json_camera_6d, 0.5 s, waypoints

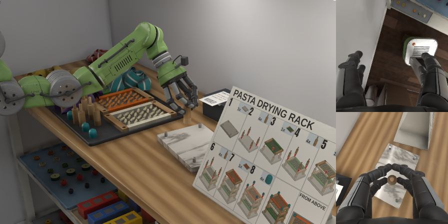R 68 -19 1651, 52 86 -3, -61 34 -71, 0, tips 18 -6 146, 18 7 146, -18 18 147, -18 -18 147. L -907 -61 2052, 5 91 41, 81 20 -55, 126, tips 18 74 147, 18 -74 147, -18 -74 147, -18 74 147. Base. Camera 803, -5 -91 -41
{"right": {"position": [0.068, -0.019, 1.651], "rotation": [0.600, -0.389, -0.699, -0.611, 0.342, -0.714], "gripper": 0.000, "thumb": [0.018, -0.006, 0.146], "index": [0.018, 0.007, 0.146], "middle": [-0.018, 0.018, 0.147], "ring": [-0.018, -0.018, 0.147]}, "left": {"position": [-0.907, -0.061, 2.052], "rotation": [0.582, -0.358, 0.730, 0.811, 0.199, -0.550], "gripper": 0.126, "thumb": [0.018, 0.074, 0.147], "index": [0.018, -0.074, 0.147], "middle": [-0.018, -0.074, 0.147], "ring": [-0.018, 0.074, 0.147]}, "base": [0.000, 0.000, 0.000]}

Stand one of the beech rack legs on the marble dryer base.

{"right": {"position": [0.166, 0.014, 1.590], "rotation": [0.519, -0.352, -0.779, -0.717, 0.317, -0.621], "gripper": 0.000, "thumb": [0.018, -0.004, 0.145], "index": [0.018, 0.003, 0.144], "middle": [-0.018, 0.013, 0.145], "ring": [-0.018, -0.013, 0.145]}, "left": {"position": [-0.907, -0.061, 2.052], "rotation": [0.582, -0.358, 0.730, 0.811, 0.199, -0.550], "gripper": 0.126, "thumb": [0.018, 0.074, 0.147], "index": [0.018, -0.074, 0.147], "middle": [-0.018, -0.074, 0.147], "ring": [-0.018, 0.074, 0.147]}, "base": [0.000, 0.000, 0.000]}
